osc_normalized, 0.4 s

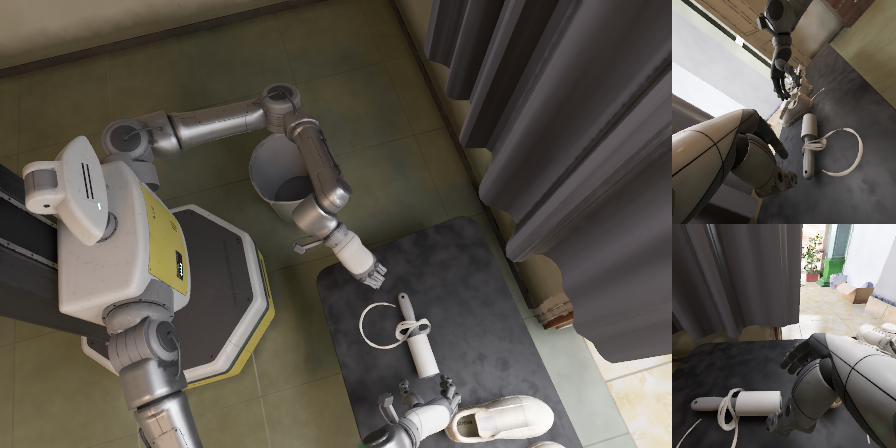R 612 -451 455, 14 57 -81, 96 -28 -3, 70, tips 12 8 134, 24 94 135, 6 94 135, -11 95 131. L 575 -184 440, 40 -18 -90, -33 88 -33, 11, tips 15 -31 134, 16 -70 135, 7 -47 81, -11 -43 71. Camera 457 -453 1488, 6 38 -92, 96 -27 -5

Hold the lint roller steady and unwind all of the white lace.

[0.161, 0.143, -0.283, -0.014, -0.023, 0.221, -0.36, 0.000, 0.000, 0.000, 0.000, 0.000, 0.000, 0.000, 0.000, 0.000, 0.000, 0.000, 0.000, 0.009, -0.272, -0.166, 0.245, -0.281, -0.244, 0.78, 0.000, 0.000, 0.000, 0.000, 0.000, 0.000, 0.000, 0.000, 0.000, 0.000, 0.000, 0.000]
